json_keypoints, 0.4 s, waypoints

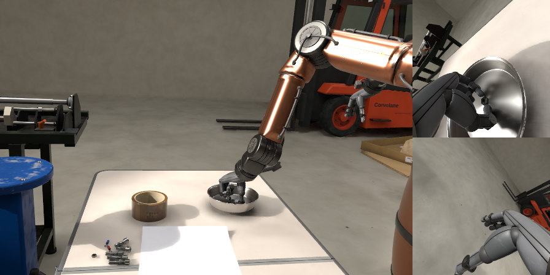R 594 1 944, 0 0 -100, 100 0 0, 81, tips 13 -10 103, 18 89 104, 3 90 105, -11 90 102. L 376 495 718, 1 0 -100, -82 -58 0, 12, tips 14 -20 91, 16 -51 92, 5 -38 54, -8 -35 48. Camera -563 754 1153, 95 -18 -24, -17 -98 6
{"right": {"points": [594.2, 1.1, 1063.6, 543.8, 1.1, 943.7, 644.4, 1.1, 943.6], "thumb": [12.5, -10.3, 103.3], "index": [17.8, 89.0, 104.3], "middle": [3.3, 89.6, 105.3], "ring": [-10.6, 89.9, 102.2]}, "left": {"points": [375.2, 495.3, 837.6, 362.7, 485.7, 717.6, 388.9, 504.1, 717.6], "thumb": [14.2, -19.7, 90.9], "index": [15.5, -51.0, 91.5], "middle": [5.5, -37.6, 54.4], "ring": [-8.4, -35.2, 48.2]}}

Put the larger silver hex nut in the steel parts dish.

{"right": {"points": [594.2, 1.1, 1063.7, 543.7, 1.1, 943.7, 644.3, 1.2, 943.6]}, "left": {"points": [374.4, 495.7, 845.1, 362.2, 486.3, 725.1, 387.8, 504.3, 725.2], "thumb": [14.3, -22.6, 90.8], "index": [14.6, -55.3, 91.8], "middle": [5.5, -36.5, 61.1], "ring": [-8.4, -34.0, 53.9]}}
